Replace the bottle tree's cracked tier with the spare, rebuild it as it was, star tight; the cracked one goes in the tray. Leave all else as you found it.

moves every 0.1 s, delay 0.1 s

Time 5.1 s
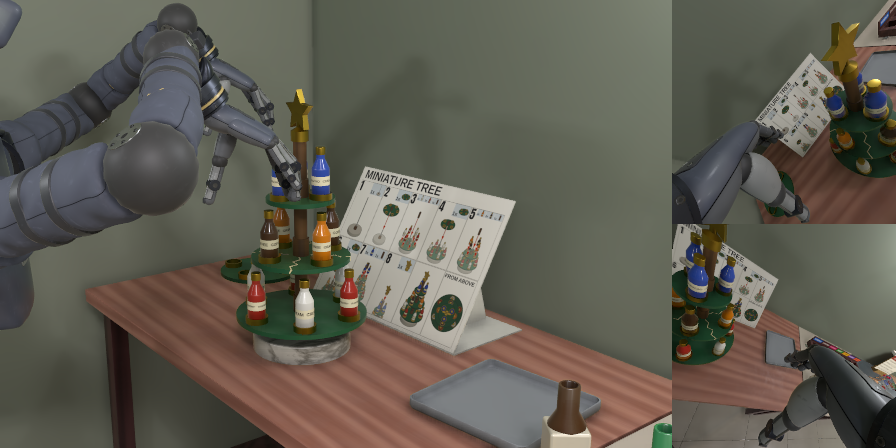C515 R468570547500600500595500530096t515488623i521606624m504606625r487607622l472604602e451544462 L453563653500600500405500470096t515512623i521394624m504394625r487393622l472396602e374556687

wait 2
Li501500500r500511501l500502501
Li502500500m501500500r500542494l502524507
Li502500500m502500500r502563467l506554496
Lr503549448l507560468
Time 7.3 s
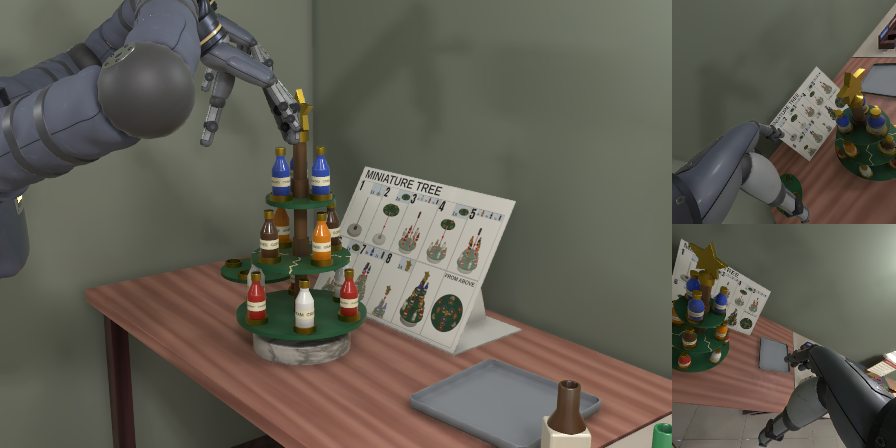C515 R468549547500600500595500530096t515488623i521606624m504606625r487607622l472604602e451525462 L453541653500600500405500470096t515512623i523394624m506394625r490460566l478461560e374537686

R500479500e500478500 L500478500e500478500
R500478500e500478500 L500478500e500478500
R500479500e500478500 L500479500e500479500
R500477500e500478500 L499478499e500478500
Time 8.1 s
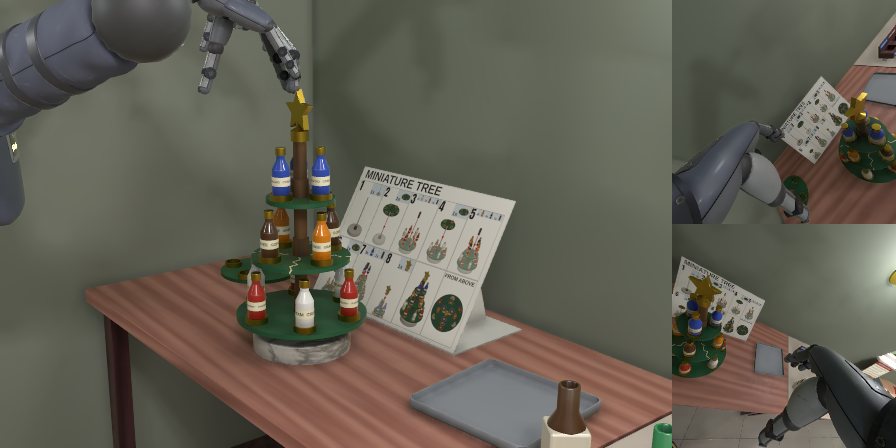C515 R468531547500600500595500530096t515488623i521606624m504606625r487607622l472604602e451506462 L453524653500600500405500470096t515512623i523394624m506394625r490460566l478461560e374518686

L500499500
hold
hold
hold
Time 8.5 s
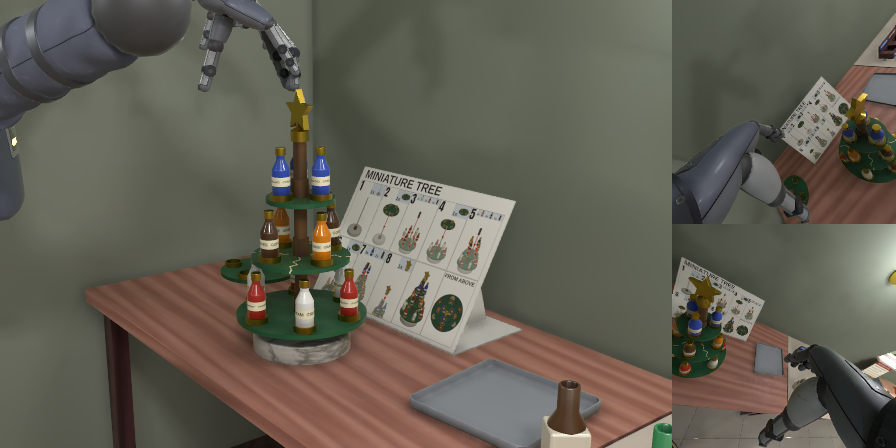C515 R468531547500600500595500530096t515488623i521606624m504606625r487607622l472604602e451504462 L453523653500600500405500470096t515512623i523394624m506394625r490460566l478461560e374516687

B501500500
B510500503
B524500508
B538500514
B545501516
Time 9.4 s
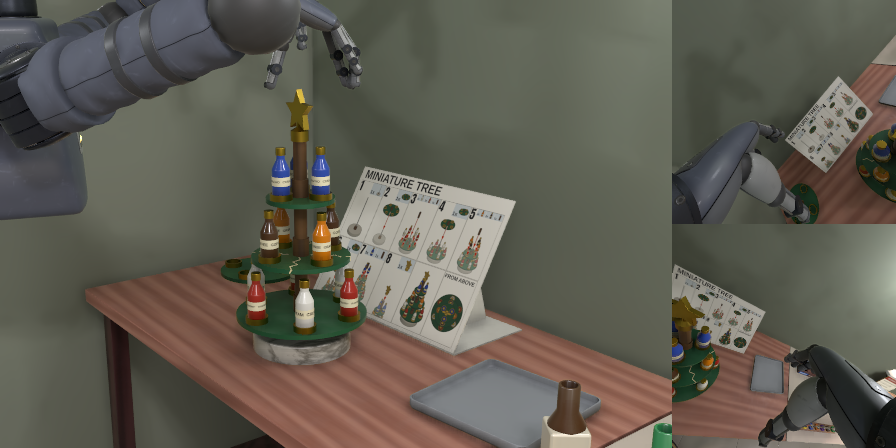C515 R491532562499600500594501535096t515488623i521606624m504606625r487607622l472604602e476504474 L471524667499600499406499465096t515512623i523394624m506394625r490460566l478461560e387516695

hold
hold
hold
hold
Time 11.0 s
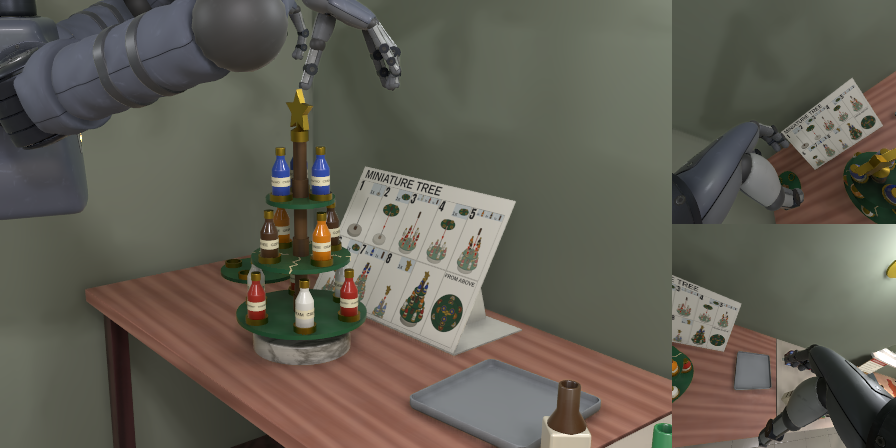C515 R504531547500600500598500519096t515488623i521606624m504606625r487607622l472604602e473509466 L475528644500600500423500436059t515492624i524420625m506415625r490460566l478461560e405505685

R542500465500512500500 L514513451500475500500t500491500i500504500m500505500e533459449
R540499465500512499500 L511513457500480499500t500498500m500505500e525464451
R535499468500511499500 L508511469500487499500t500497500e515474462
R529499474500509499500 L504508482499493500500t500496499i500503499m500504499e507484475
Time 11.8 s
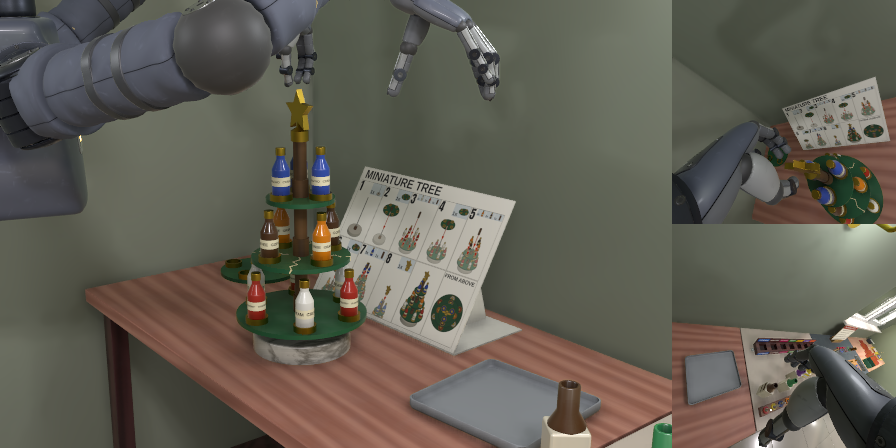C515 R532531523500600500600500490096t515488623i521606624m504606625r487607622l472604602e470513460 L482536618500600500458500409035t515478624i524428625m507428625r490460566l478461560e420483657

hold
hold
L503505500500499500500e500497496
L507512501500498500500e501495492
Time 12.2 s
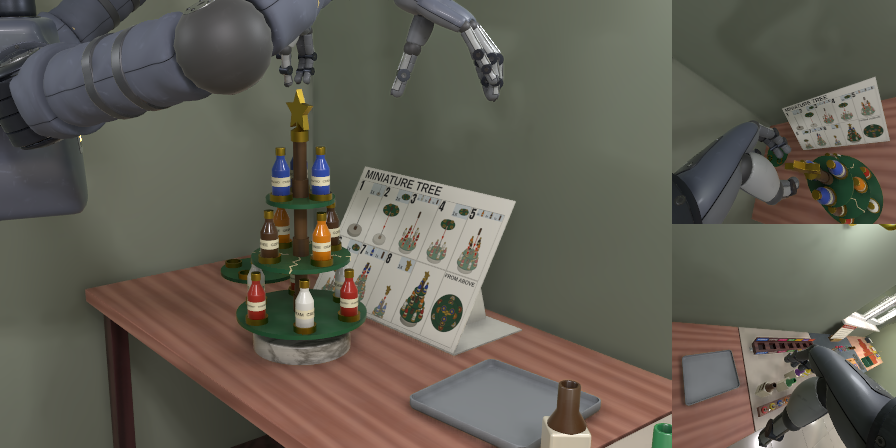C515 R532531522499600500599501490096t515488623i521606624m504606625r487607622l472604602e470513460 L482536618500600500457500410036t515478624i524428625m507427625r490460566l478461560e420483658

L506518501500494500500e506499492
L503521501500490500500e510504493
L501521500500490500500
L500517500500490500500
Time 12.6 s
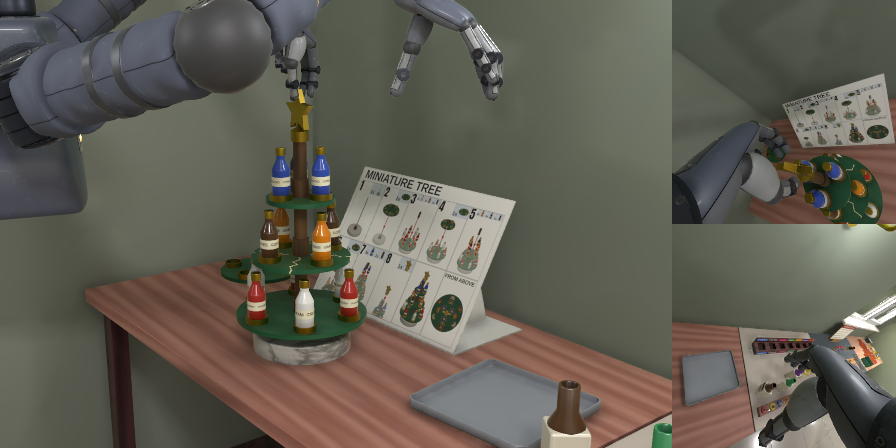C515 R532530522500600500599500490096t515488623i521606624m504606625r487607622l472604602e470513460 L484543618500600500465500406036t515478624i524428625m507427625r490460566l478461560e423483654

L500509500500489500500
L500502501500486500500
L499500501500481500500
L499500501500476500500e507497483
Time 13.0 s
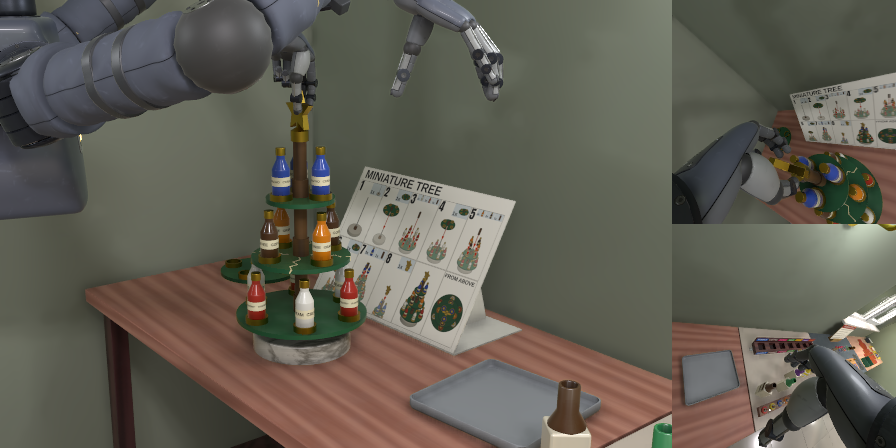C515 R532531522500600500599500490096t515488623i521606624m504606625r487607622l472604602e470513460 L484547618500600500482500402036t515478624i524428625m507427625r490460566l478461560e426485652

L500500501500478500500e503492481
L500499500500484500500m499501500
L500499500500492500500
hold
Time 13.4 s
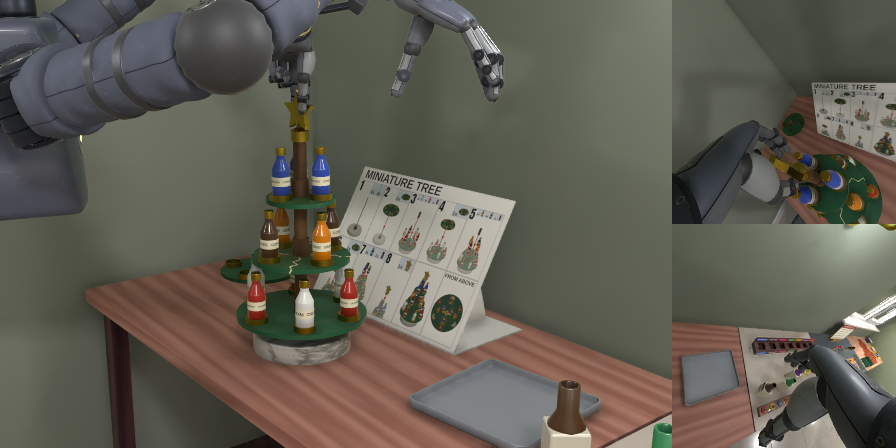C515 R532531522499600500599501490096t515488623i521606624m504606625r487607622l472604602e470513460 L484547618500600500512500401036t514479625i524428625m507427626r490460566l478461560e428484645

L499500501
L499500500500500500500m500502499
L501500500t501503499i500496500m500498499
L508500503500502500500t501513499i500487500m500487499
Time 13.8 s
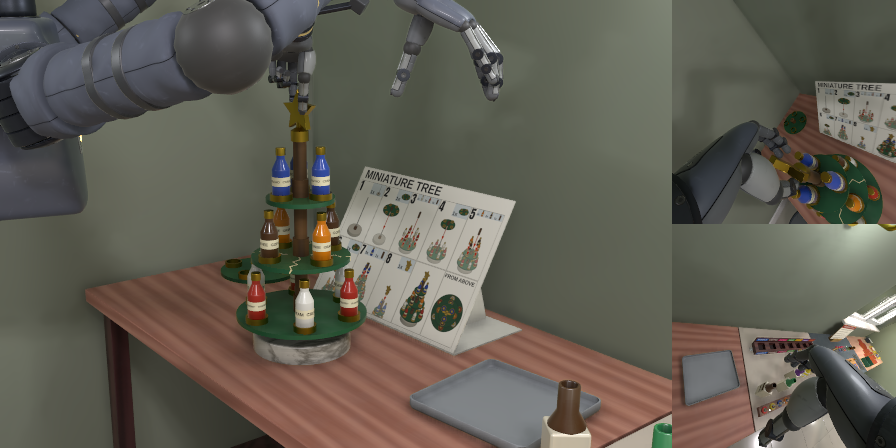C515 R532531522499600500599501490096t515488623i521606624m504606625r487607622l472604602e470513460 L484547619500600500514500401037t515479625i524428625m506427626r490460566l478461560e429484645

L514500509500504500500t501517499i500487500m500484499
L514500521500506500500t502515500i500491500m500490501
L509500533500508500500t503509500m500498501e490500520
L495500535500509500500e481495527
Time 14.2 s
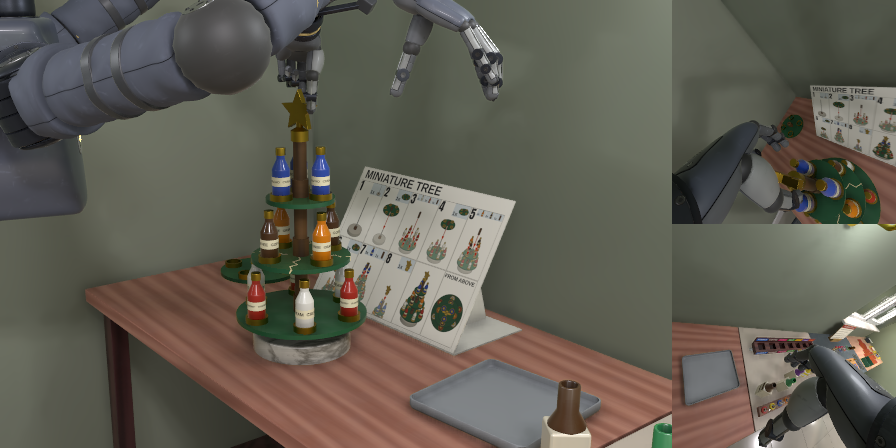C515 R532531522500600500599500490096t515488623i521606624m504606625r487607622l472604602e470513460 L488547621500600500510500401064t514494624i524416625m506414625r490460566l478461560e429485646

L480500528500509500500t501499500e475493529
L470500513500508500500t498496500
L469499497500508500500t494494500
L476500480500510500500t492497500
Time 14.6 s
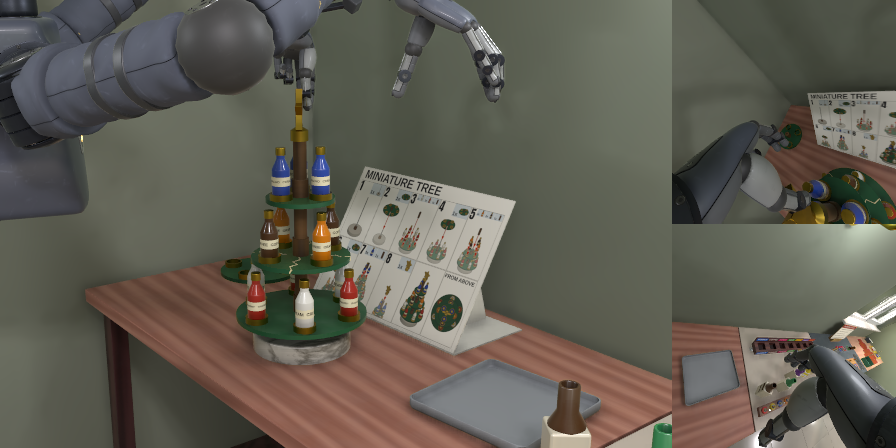C515 R533531522499600500599501490096t515488623i521606624m504606625r487607622l472604602e470513460 L485547634500600500498500400071t523500624i524414625m506414626r490460566l478461560e420483657

L489499469500510500500t491499500
L509499468500509500500t494500500
L525500474500509500500
L534501489500509500500e516504484
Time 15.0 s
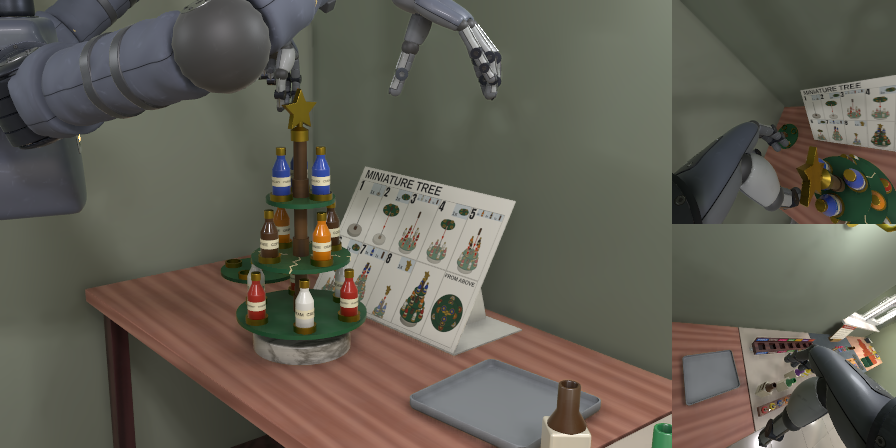C515 R532530522500600500599500490096t515488623i521606624m504606625r487607622l472604602e470513460 L478547624501600500483500401063t512491624i524414625m506414626r490460566l478461560e420482656

L535500505500508500500t502502500e510505492
L526499521500508500500t504501501
L513500530500509500500t505500501
L497500531500509499500t505497501
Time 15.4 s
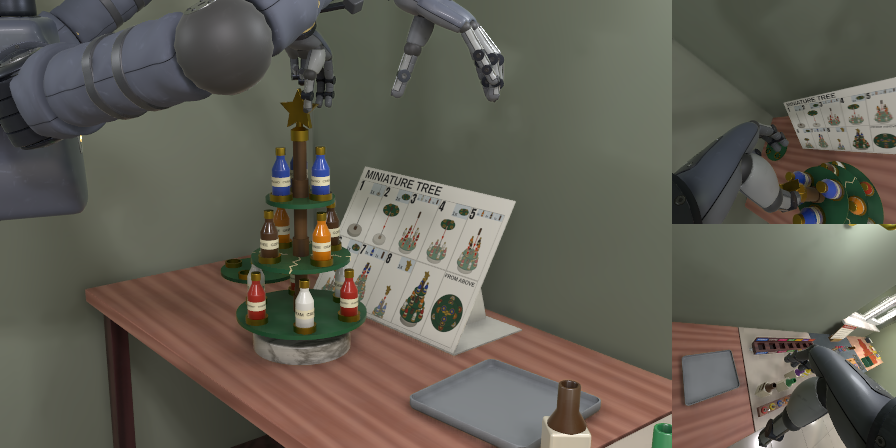C515 R533531522499600500599501490096t515488623i521606624m504606625r487607622l472604602e470513460 L492547624499600500471500404067t511496624i524414625m506414626r490460566l478461560e425484653

L483500526500508499500t503495500
L473500511500508500500t500494500
L469499495500509500500
L477499478500509500500t497499500e490492501
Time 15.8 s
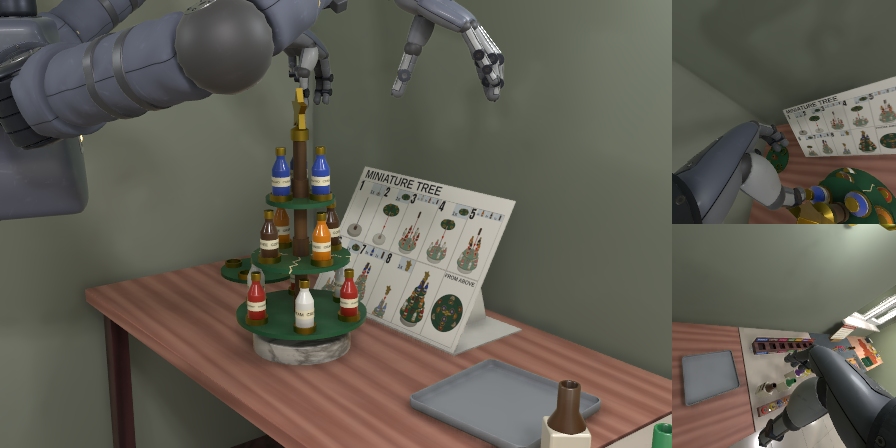C515 R533531522499600500599501490096t515488623i521606624m504606625r487607622l472604602e470513460 L487547634500600500459500409063t518492625i524414625m506414626r490460566l478461560e416485664

L489499468500509500500t497501500
L507500466501509500500t497502500
L522500471500508500500t499503500
L533500486500508500500t500504499
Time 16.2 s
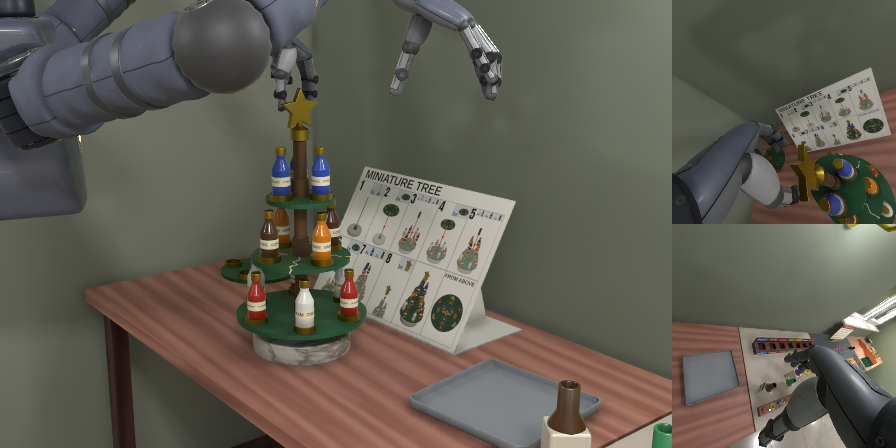C515 R532530522500600500599500490096t515488623i521606624m504606625r487607622l472604602e470513460 L481547625500600500448500414060t514489625i524414625m506414626r490460566l478461560e416482661

L535500502500509500500t502503499
L527500518500509500500e502507506
L515500528499508500500t503499500
L498499530500508499500t502497501
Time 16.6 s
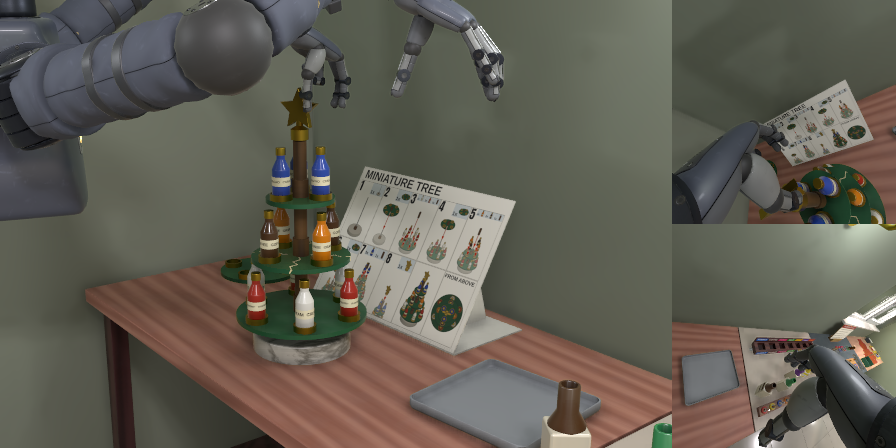C515 R533531522499600500599501490096t515488623i521606624m504606625r487607622l472604602e470513460 L495547622499600500436500423067t514496624i524414625m506414626r490460566l479461560e421485659

L484499526500508499500
L473500512500509500500t499496501
L469500497500509500500t497498500
L475500480500509500500e489493503
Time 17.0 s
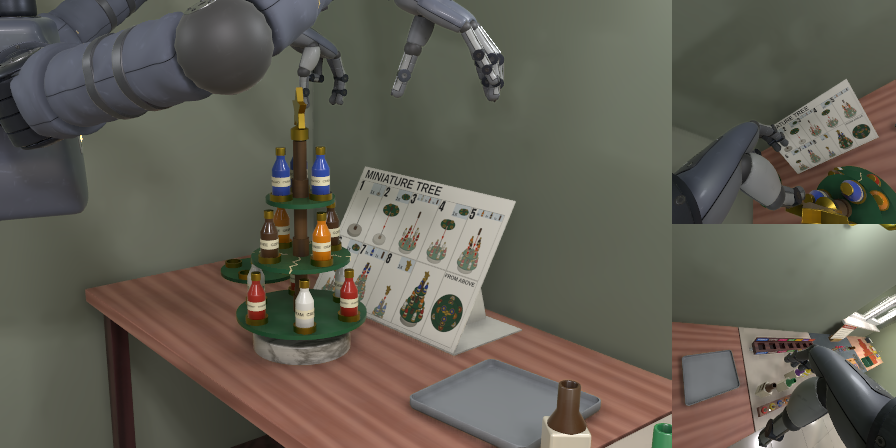C515 R533531522499600500599501490096t515488623i521606624m504606625r487607622l472604602e470513460 L491547632500600500427500431062t518491625i524414625m506414626r490460566l478461560e413487669

L486499468500509500500t497502500
L504499464500508500500t498504500
L519500469500508500500
L531500483500509500500t501503500
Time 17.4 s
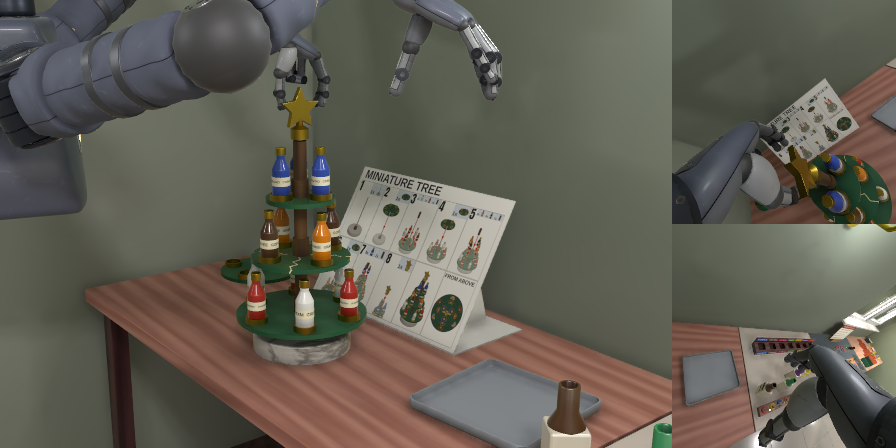C515 R532530522500600500599500490096t515488623i521606624m504606625r487607622l472604602e470513460 L484546623500600500420500440061t513490625i524414625m506414626r490460566l478461560e412485668

L534500499500509500500t503502500
L527500515500508500500e504509504
L517500526499508500500t503498500e494509514
L500499530499508499500t501496500e483508523
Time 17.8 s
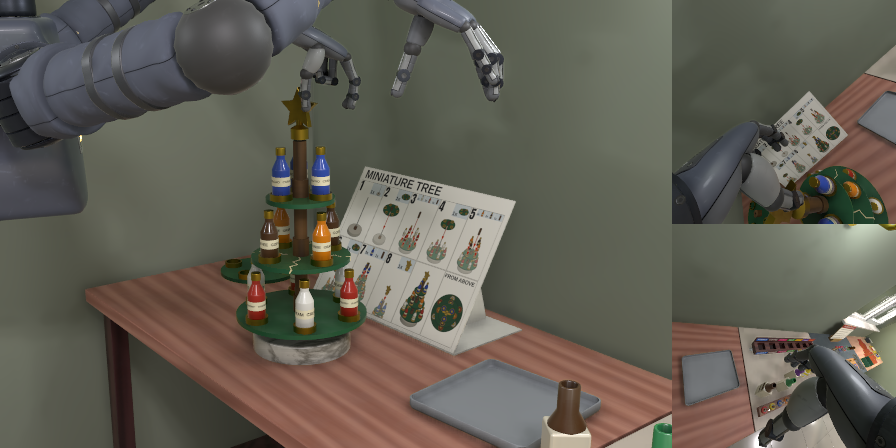C515 R533531522499600500599501490096t515488623i521606624m504606625r487607622l472604602e470513460 L497546619500600500412500452068t515497624i524414625m506414626r490460566l479461560e419488665

L485500527500509499500t500495500
L473500514501509500500t497496499
L467500499500509500500
L472499481500508500500t496501500
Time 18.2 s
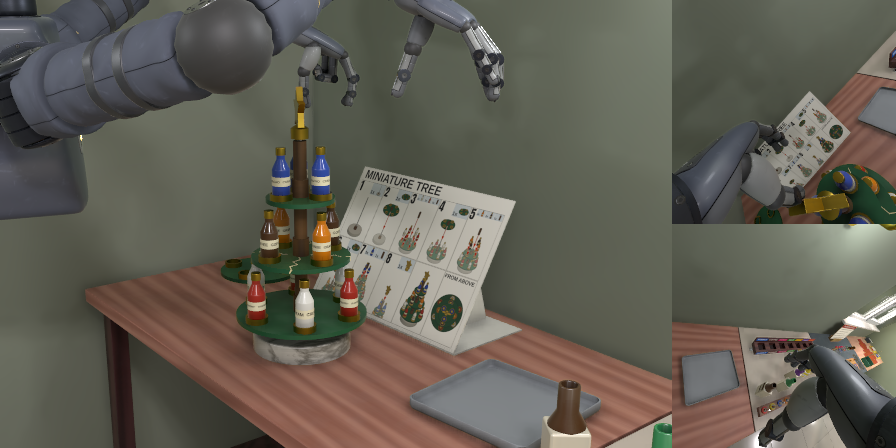C515 R533531522499600500599501490096t515488623i521606624m504606625r487607622l472604602e470513460 L493546628500600500407500464061t518490624i524414625m506414626r490460566l478461560e410491674

L483499469500508500500t497503500e500493495
L498500465500508500500t499504500e511493487
L510500470500507500500e517496485
L516500480500506500500t502503501
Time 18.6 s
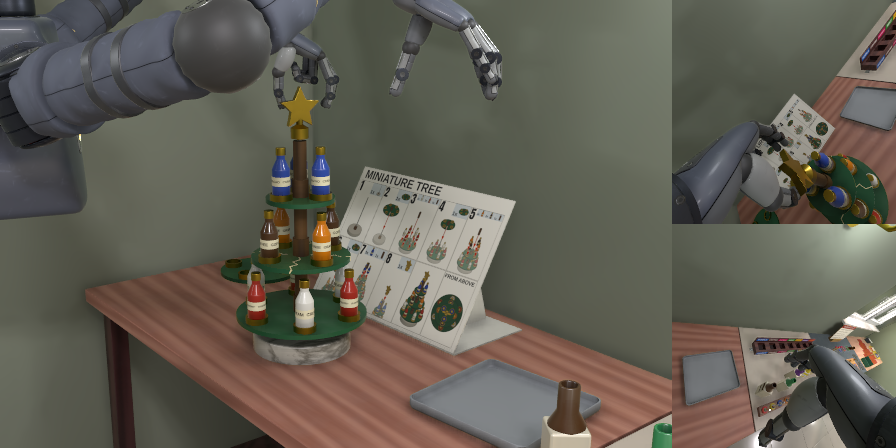C515 R532530522500600500599500490096t515488623i521606624m504606625r487607622l472604602e470513460 L486546618501600500403501475062t512491624i524414625m506414626r490460566l478461560e409489674

L515500489500504500500t503501501
L506500498t504499501
L497499502499501500500
L495499503
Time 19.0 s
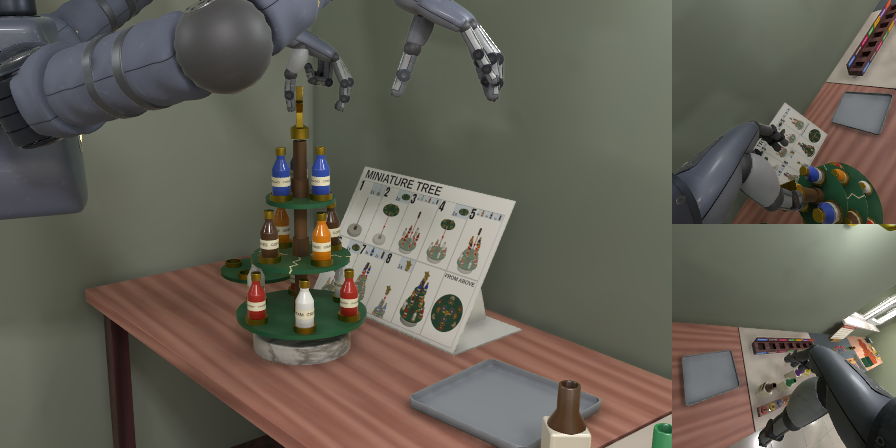C515 R533531522499600500599501490096t515488623i521606624m504606625r487607622l472604602e470513460 L491546612500600500402500482066t514495624i524414625m506414626r490460566l478461560e414489670

L498500501500500500500t500498500
hold
L500500500
Lt499497500i500504500m500504500
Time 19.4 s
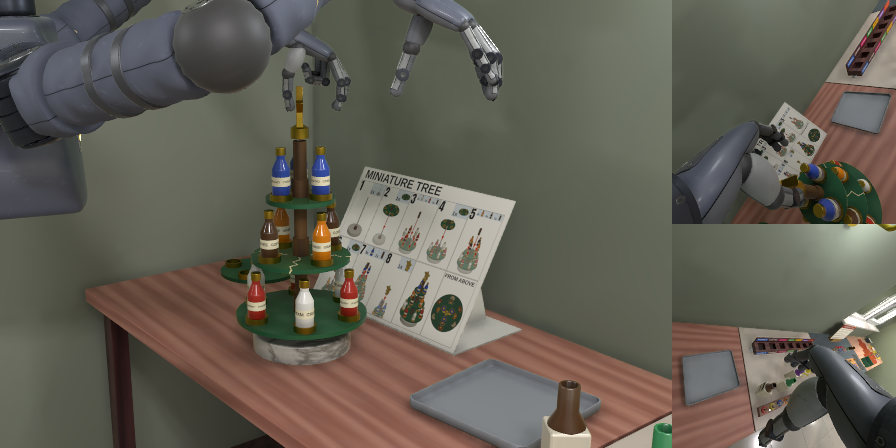C515 R532531522500600500599500490096t515488623i521606624m504606625r487607622l472604602e470513460 L490546613500600500402500482064t516493625i524414625m506414626r490460566l478461560e413490671

L497500503500502500500t500496500i500505500m500505500
L494499505500504500500i500505500m500505500
L492499506500505500500t500496500i500505500m500505500
L491499507500505500500t500496500i500505500m500505500
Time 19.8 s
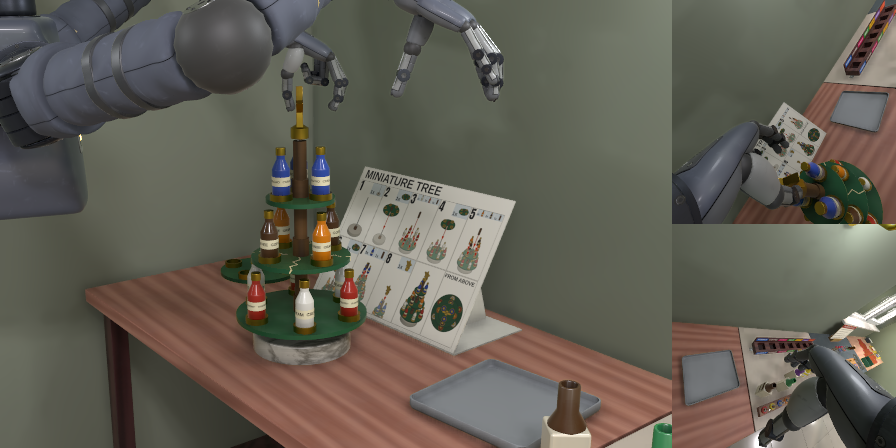C515 R532531522499600500599501490096t515488623i521606624m504606625r487607622l472604602e470513460 L489546614500600500401500485056t515490625i524419625m506418626r490460566l479461560e412490673

L491499506500506500500t500496500i500505500m500506500
L491499506500506500500t500496500i500505500m500506500
L492500506500505500500t500496500i500506500m500506500
L493500505500504500500t500496500i500505500m500506500
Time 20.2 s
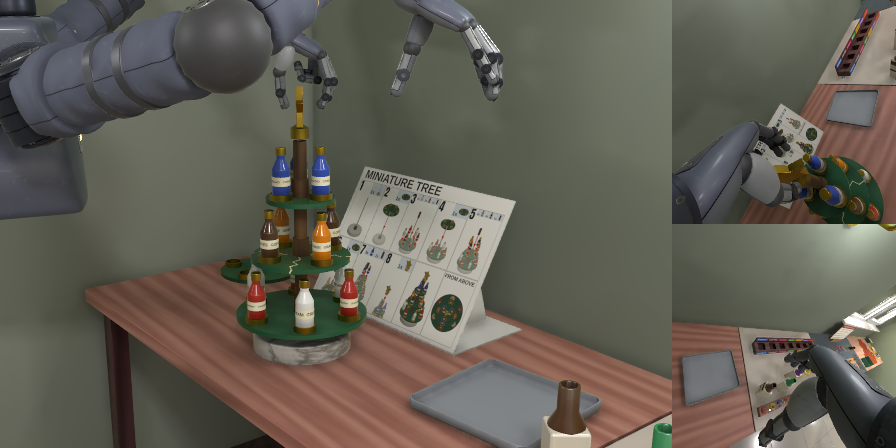C515 R532531522499600500599501490096t515488623i521606624m504606625r487607622l472604602e470513460 L485546617500600500400500493045t515485625i524425626m506426626r490460566l479461560e407492677

L496499503500503500500t500495500i500506500m500506500
Lt500495500i500506500m500506500
L500500500t500495500i500506500m500506500
Lt500495500i500506500m500506500
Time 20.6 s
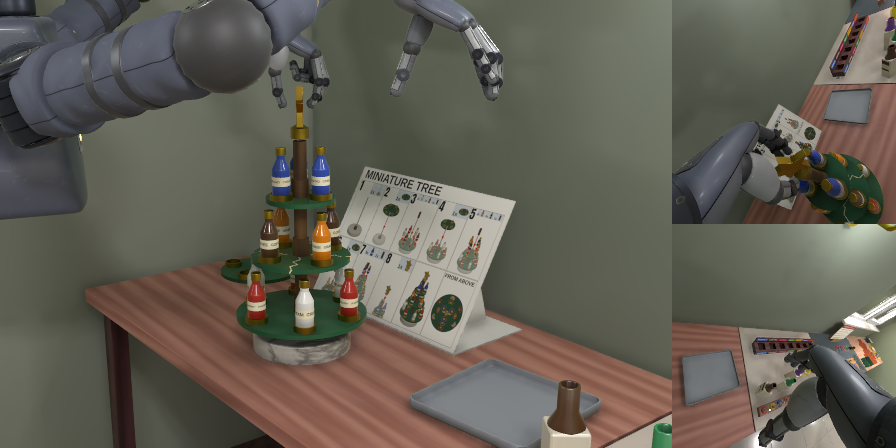C515 R532531522500600500599500490096t515488623i521606624m504606625r487607622l472604602e470513460 L483545618500600500400500497033t515480625i524431626m506432626r490460566l478461560e405493679

Lt499494500i500506500m500506500
Lt499494500i500506500m500506500
Lt500494500i500506500m500506500
Lt500494499i500501499m500501499
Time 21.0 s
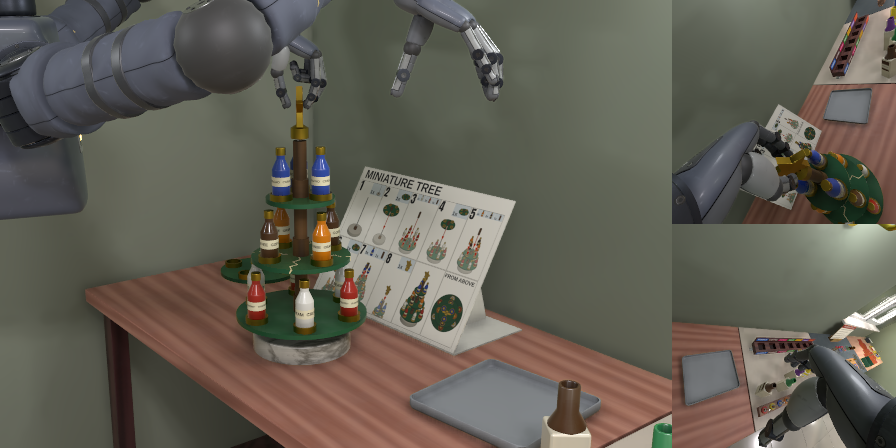C515 R532531522499600500599501490096t515488623i521606624m504606625r487607622l472604602e470513460 L483546618500600500400500497018t515473625i524440626m506440626r490460566l478461560e405493679

Lt500494500
Lt500495500
Lt500495500
Li499500501
